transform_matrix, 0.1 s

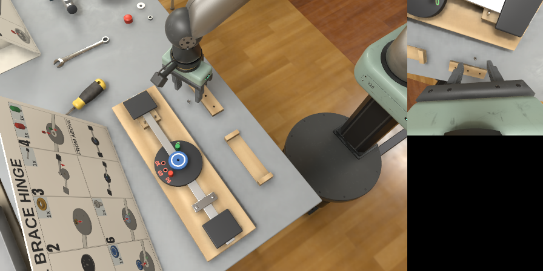R 557 -264 60, 0 0 -100, 36 -93 0, 54. Camera 790 146 791, -24 -35 -90, -83 56 1
matrix: 0.933 0.361 0.004 0.557 0.361 -0.933 0.000 -0.264 0.003 0.001 -1.000 0.060; gripper: 0.054

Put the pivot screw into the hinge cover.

matrix: 0.933 0.361 0.004 0.558 0.361 -0.933 0.000 -0.264 0.003 0.001 -1.000 0.047; gripper: 0.023
